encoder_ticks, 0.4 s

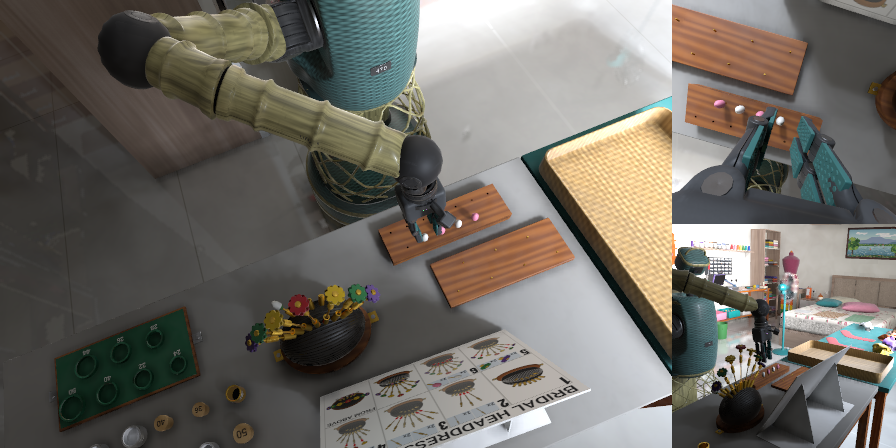R joints 139 33 47 109 -55 -63 56, 697 -111 145, 8 8 -99, -3 -100 -9, 30. Torso joints 429. Base. Camera 1040 -317 1001, -44 4 -90, 35 93 -13
3631,2421,2579,3286,1427,1330,2681,30,429,0,0,2048

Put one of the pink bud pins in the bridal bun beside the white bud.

3578,2327,2588,3247,1443,1310,2696,30,430,0,0,2048
